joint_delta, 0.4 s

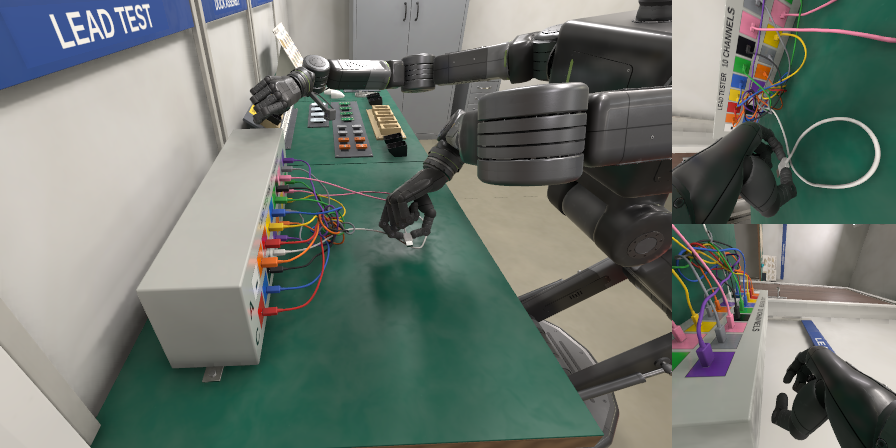R joints 79 37 -65 64 137 -35 -120, 731 -151 184, 83 31 -47, -13 92 38, 6, tips 17 32 106, 18 62 108, 6 43 74, -10 40 66, -21 39 59. L joints 99 15 -111 118 51 -107 94, 422 95 26, 0 52 -85, -100 0 0, 5, tips 18 -33 106, 19 -60 108, 6 -45 63, -10 -42 56, -22 -42 51. Torso joints 222. Base. Camera 572 622 431, -2 -83 -56, -100 4 -2

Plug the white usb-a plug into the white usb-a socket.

R501501500501500500501499t500499500i500500500m500500500r500500500l500500500 L526519494529537530571495t500492496i501510495m500500500r500501501l500500500 B500500500
